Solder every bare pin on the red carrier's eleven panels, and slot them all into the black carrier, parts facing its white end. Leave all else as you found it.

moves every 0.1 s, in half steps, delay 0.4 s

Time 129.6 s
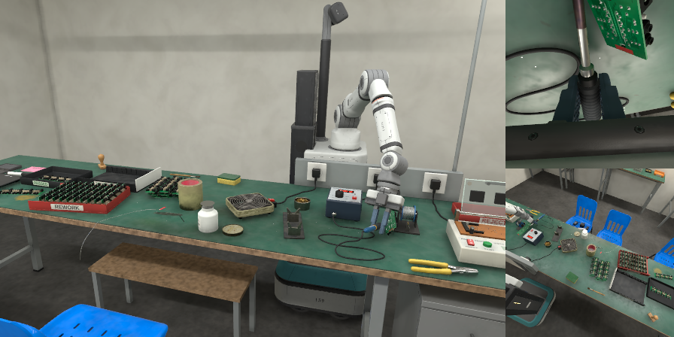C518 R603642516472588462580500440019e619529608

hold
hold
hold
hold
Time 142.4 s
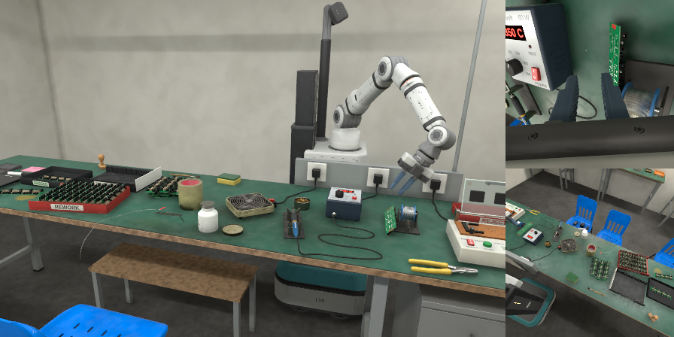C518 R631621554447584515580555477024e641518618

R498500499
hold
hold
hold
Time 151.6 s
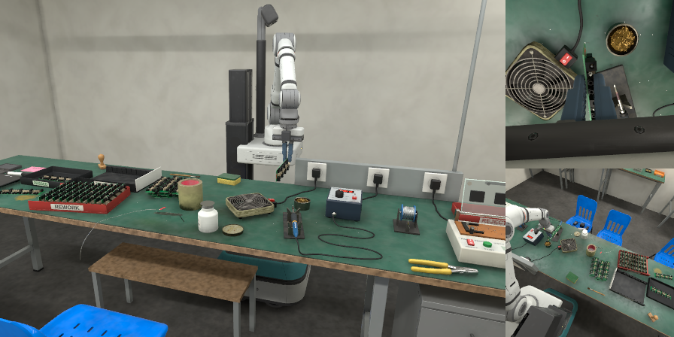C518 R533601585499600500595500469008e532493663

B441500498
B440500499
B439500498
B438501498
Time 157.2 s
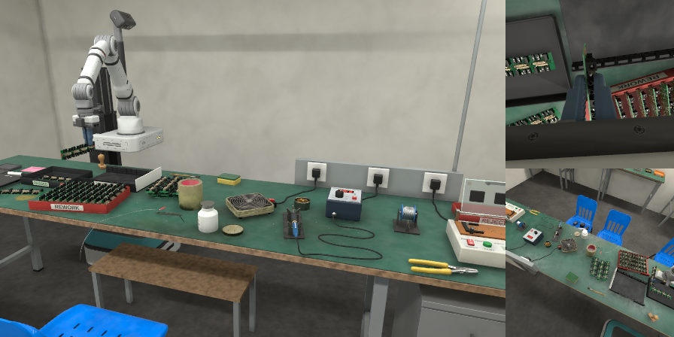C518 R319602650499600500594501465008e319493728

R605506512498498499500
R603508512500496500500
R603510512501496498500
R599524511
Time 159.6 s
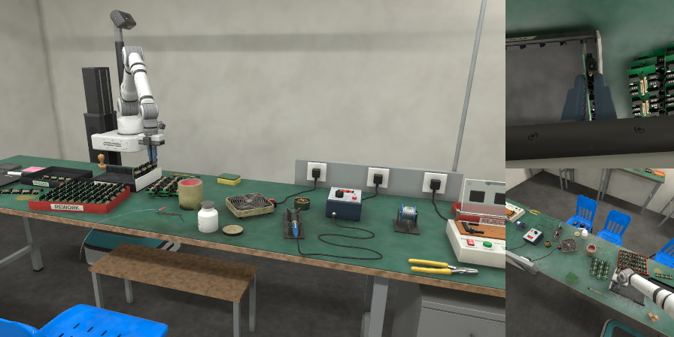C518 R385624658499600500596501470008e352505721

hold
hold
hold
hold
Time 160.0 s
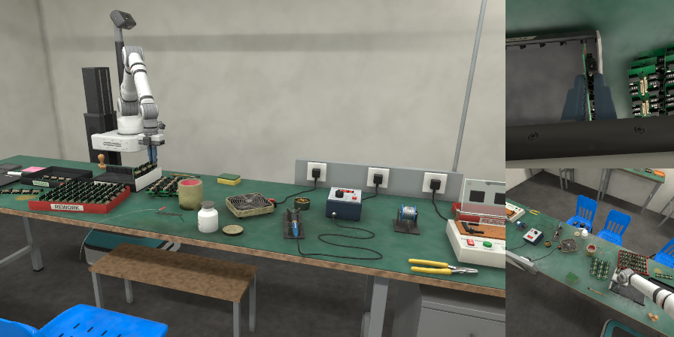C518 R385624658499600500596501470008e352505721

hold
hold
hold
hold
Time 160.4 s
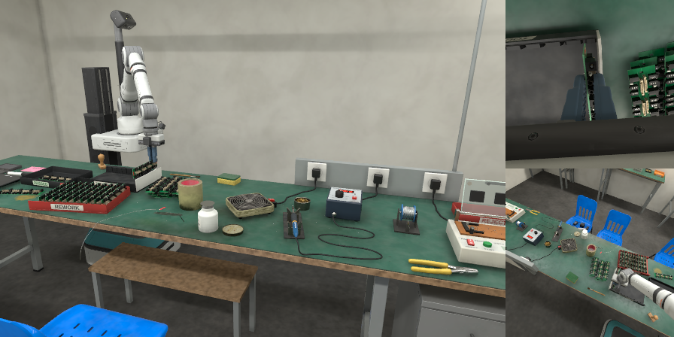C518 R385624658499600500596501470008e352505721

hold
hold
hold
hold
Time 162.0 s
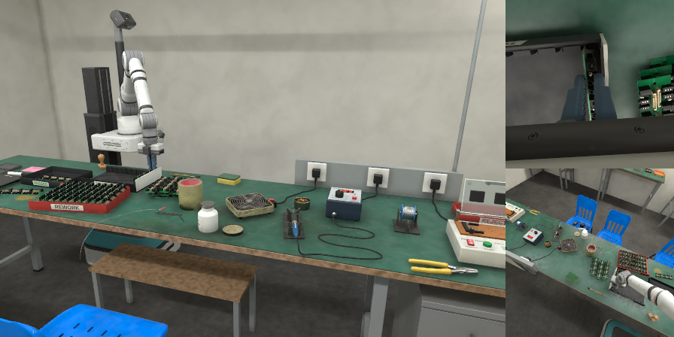C518 R384635658500600500596500470008e353511716

hold
hold
R500502500500500500510
R499502502500500500504
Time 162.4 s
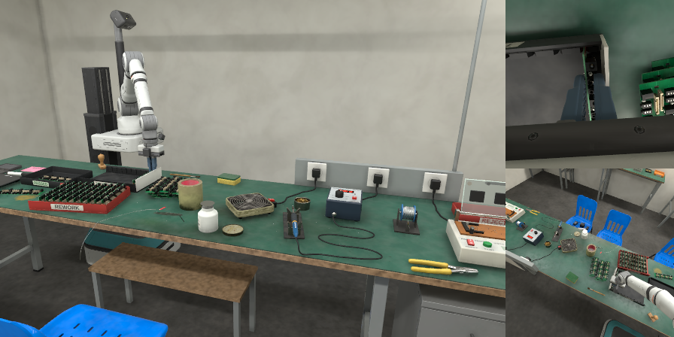C518 R384637658500600500596500470008e354512716

hold
hold
hold
hold
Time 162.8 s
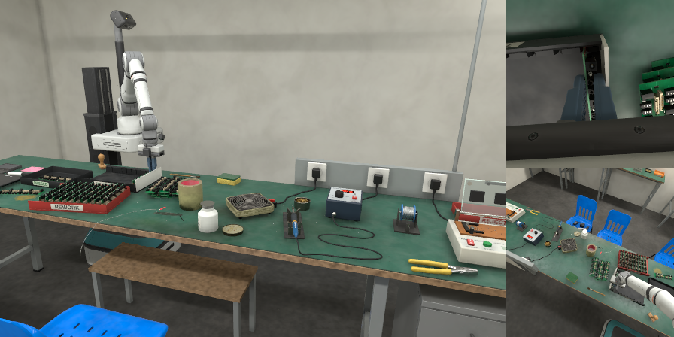C518 R384637658500600500596500470008e354512716

hold
R500484500
R500460500
R499432498498498499500
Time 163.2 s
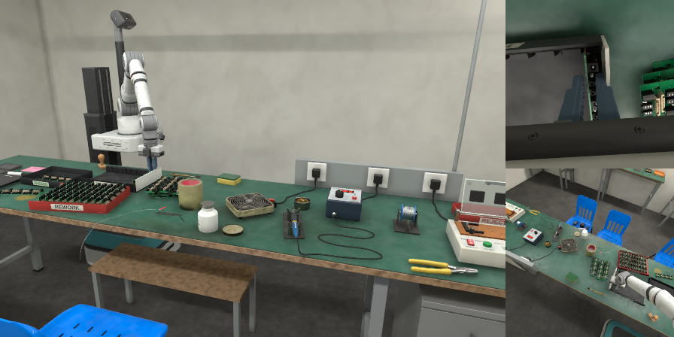C518 R384637658500600500596500470012e354512716

R497416497
R485426487497490497500
R466452472491478495508
R451476460487470494500
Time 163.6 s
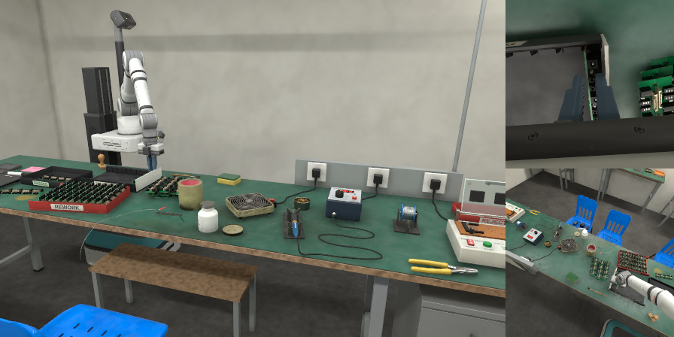C518 R384633658500600500596500470012e353510717

R448488457486468492500
R448492457484468491500
R448494457483468493500
R448496457483468493500
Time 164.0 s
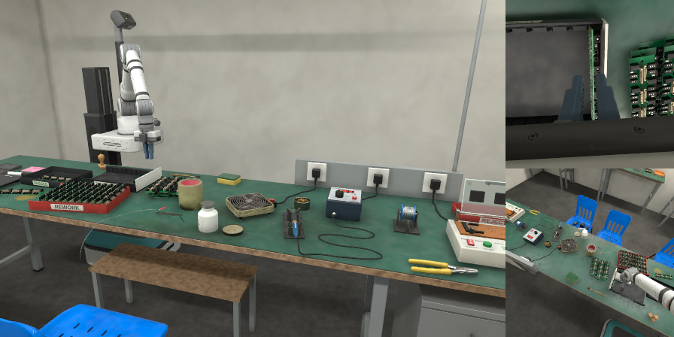C518 R381619655503600496598497479012e348502723

R448496457484466491500
R448494457484466491500
R448494457483468493500
R447496458483468493500
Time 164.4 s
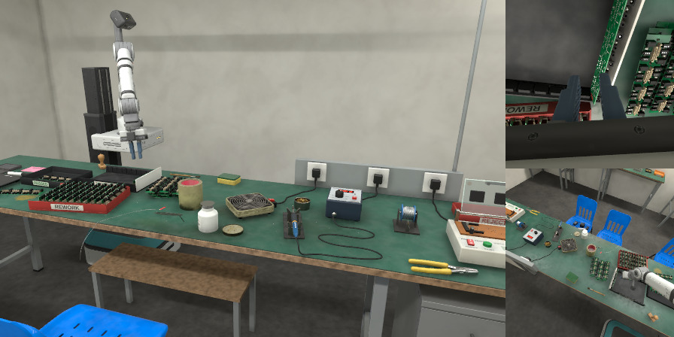C518 R370617645511599487599490503020e340501722

R447496458483466493500
R449494459484466491500
R449494459484466491500
R449494459485466494500
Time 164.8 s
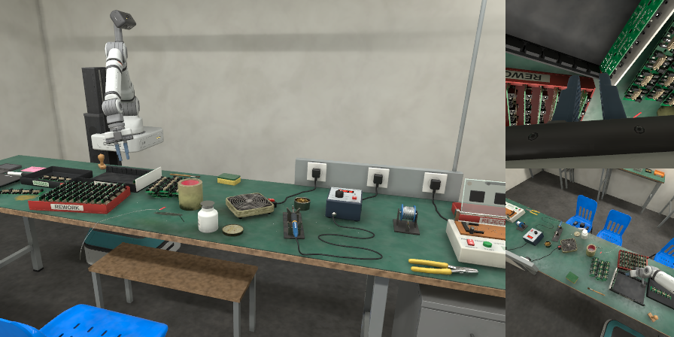C518 R359616636521595479595485529020e332501719

R449494459485468494500
R449494461484468491500
R449494461484466491500
R447498460483466493500
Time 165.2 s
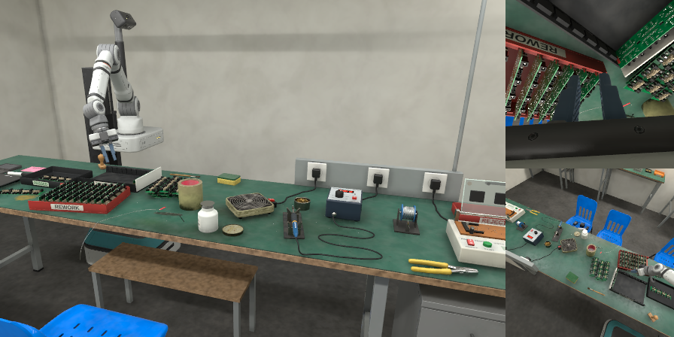C518 R348615627533591475583484553020e323504715

R447502458483468493500
R445508458484468491500
R443514457484468491500
R440522454484468491500
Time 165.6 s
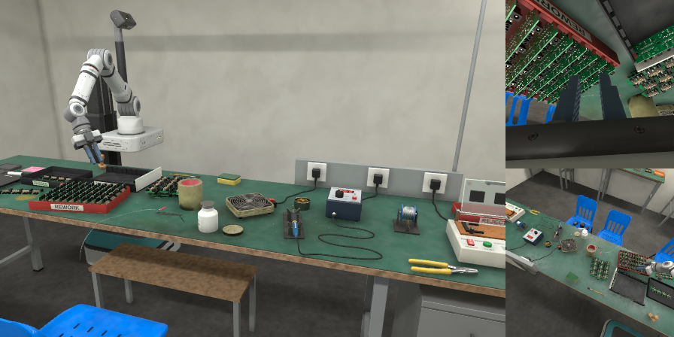C518 R337614618545586474567487573020e314510709

R436532453484468491500
R434542453486468492500
R437548451486470492500
R445546458487476494500
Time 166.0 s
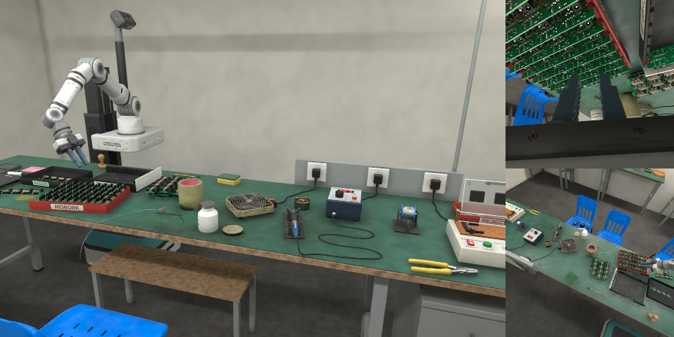C518 R325615609556580477547493588020e305521702

R460534470491482495500
R472522480493488496500
R478518483494492498500
R486512490496496499500
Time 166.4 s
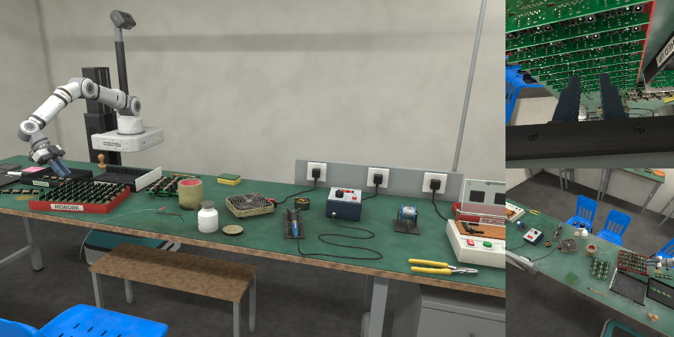C518 R312623598566573483524501597020e294546692

hold
hold
hold
hold
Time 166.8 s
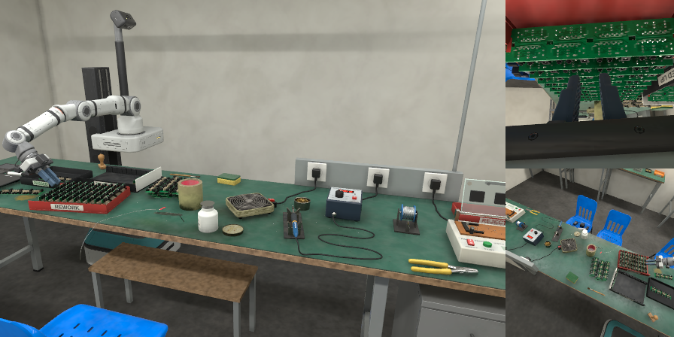C518 R305629593569571487514505599020e290572689

hold
hold
hold
hold
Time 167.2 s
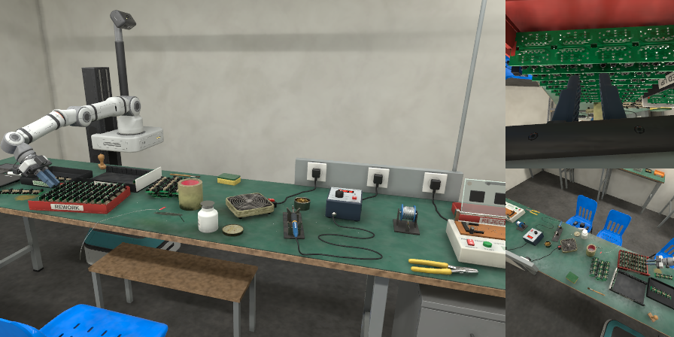C518 R304630593570571487513506599020e289576689

hold
hold
hold
hold
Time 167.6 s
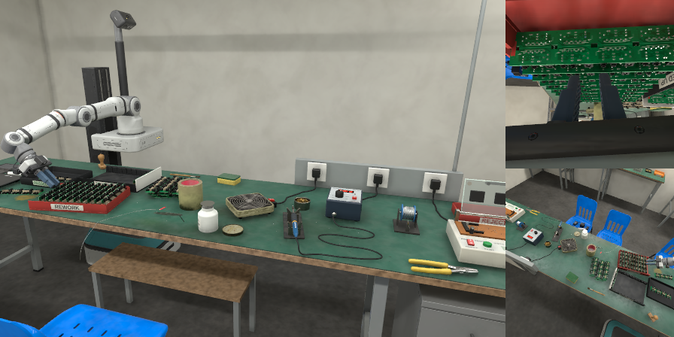C518 R304630593570571486513506599020e289575689

hold
hold
hold
hold
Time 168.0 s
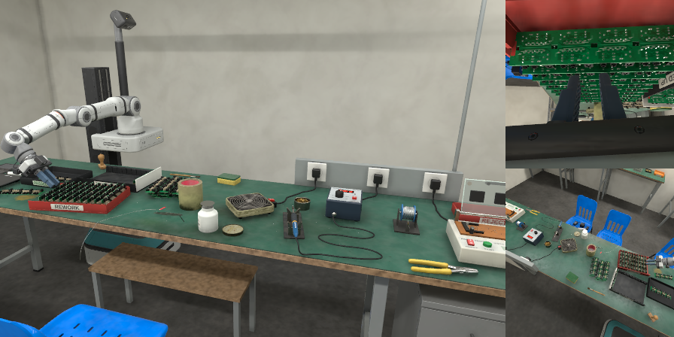C518 R304630593570571486513506599020e289575689

hold
hold
hold
hold
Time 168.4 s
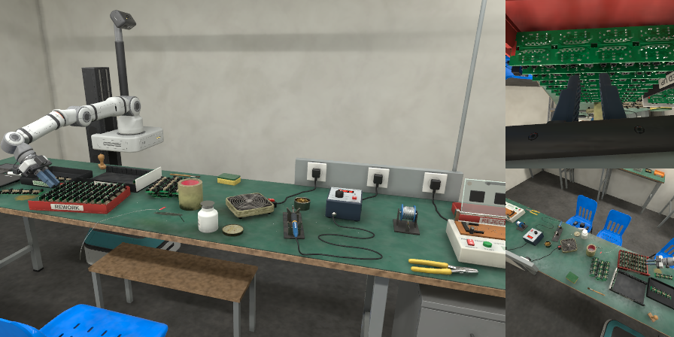C518 R304630593570571486513506599020e289575689

hold
hold
hold
hold
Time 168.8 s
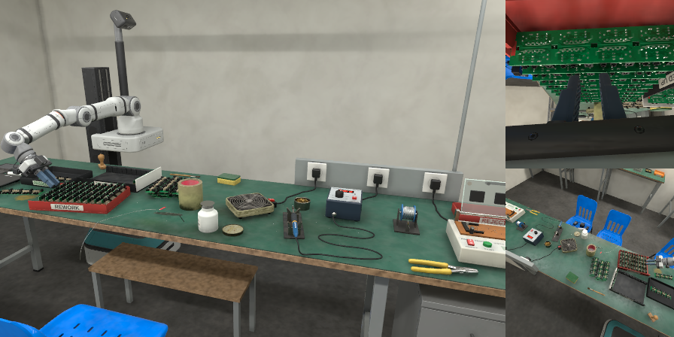C518 R304630593570571486513506599020e289575689

hold
hold
hold
hold
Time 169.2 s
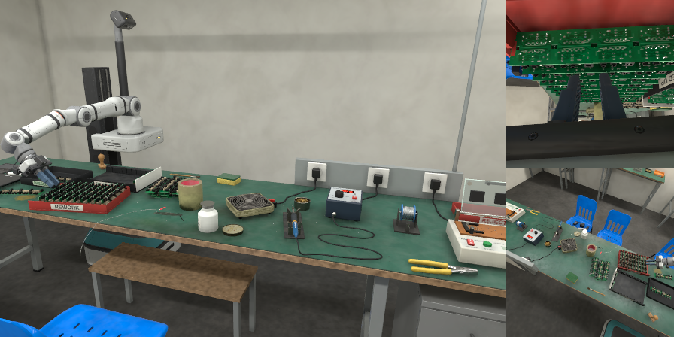C518 R304630593570571486513506599020e289575689

hold
hold
hold
hold
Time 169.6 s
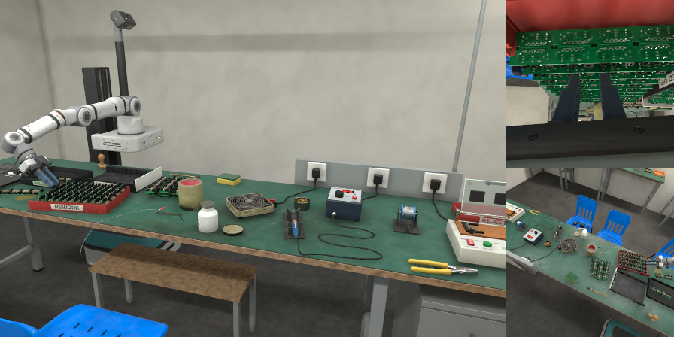C518 R304630593570571486513506599020e289575689

hold
R499500502505510504500
R501500504511522507500
R502496509514530510500
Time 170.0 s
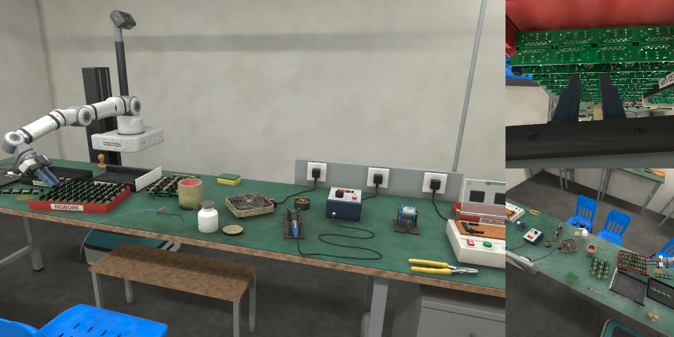C518 R304630593570571486513506599020e289575689

R501498511516532511500
R499498510516532511500
R499498510516530511500
R499498510516530511500
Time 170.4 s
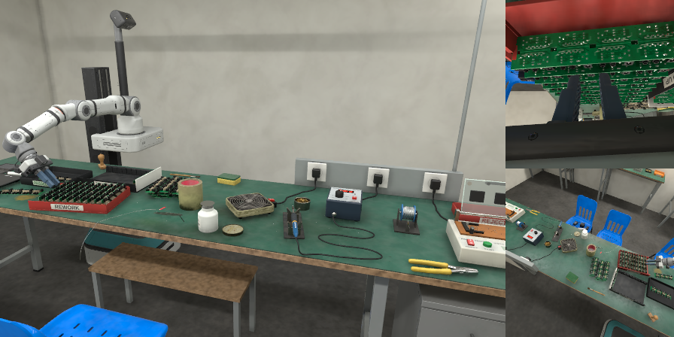C518 R304630593567573484521503598020e290565690

R499498510516532511500
R499498510516532511500
R499498510516530511500
R499498510516530511500
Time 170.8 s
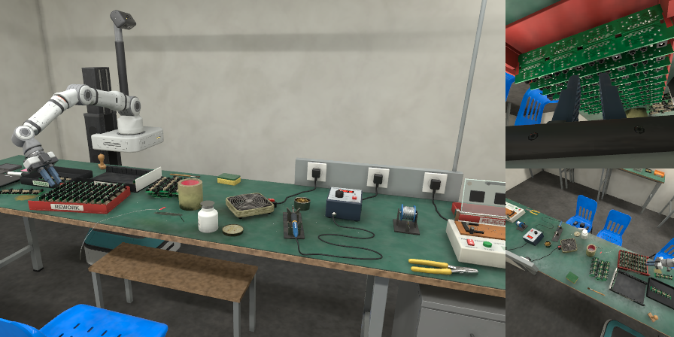C518 R304630596557580478543494590020e293549692

R501498513514532510500
R501498513514532510500
R501498513516530511500
R499498512516530511500
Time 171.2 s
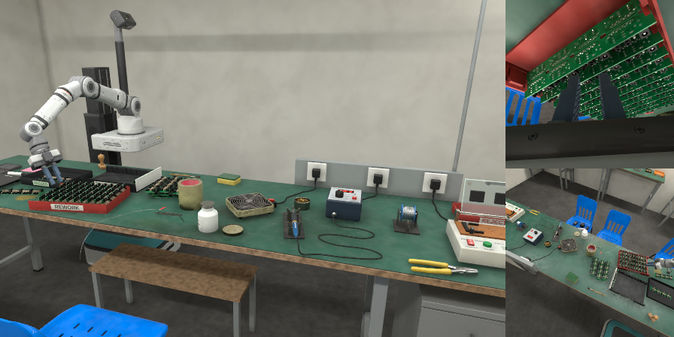C518 R304630598545586476563489577020e297540694

R501498513516532509500
R501498513516532509500
R499498512516532511500
R500498515516530511500
